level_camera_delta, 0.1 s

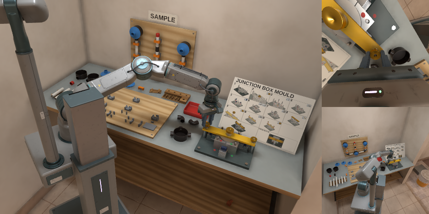R 276 906 1128, 0 100 0, -90 0 -43, 30. Base. Camera 1868, 2 58 81, 100 -4 0

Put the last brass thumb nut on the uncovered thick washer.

R500501501499560500492 B500500500
